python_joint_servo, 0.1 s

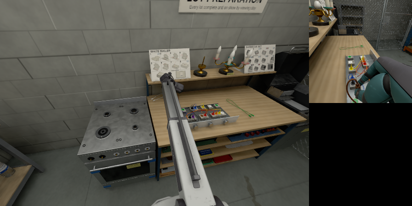R joints 9 98 293 -47 -85 123, 852 -281 285, 47 -30 -83, -53 -85 0, 0, tips 12 42 122, 16 63 122, 7 33 71, -8 29 64, -17 31 57. Torso joints 692. Base. Camera 39 150 825, 77 -18 -61, -23 -97 0
arm.servo_j([0.157, 1.713, 0.293, -0.826, -1.492, 2.154])
arm.gripper.move(0.000)
arm.move_thumb(0.012, 0.042, 0.122)
arm.move_index(0.016, 0.063, 0.122)
arm.move_middle(0.007, 0.033, 0.071)
arm.move_ring(-0.008, 0.029, 0.064)
arm.move_little(-0.017, 0.031, 0.057)
torso.move(0.692)
base.move(0.000, 0.000, 0.000)

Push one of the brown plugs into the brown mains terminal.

arm.servo_j([0.153, 1.646, 0.273, -0.832, -1.452, 2.206])
arm.move_thumb(0.015, 0.059, 0.114)
arm.move_index(0.018, 0.048, 0.118)
arm.move_middle(0.007, 0.033, 0.070)
arm.move_ring(-0.008, 0.029, 0.063)
arm.move_little(-0.016, 0.031, 0.058)
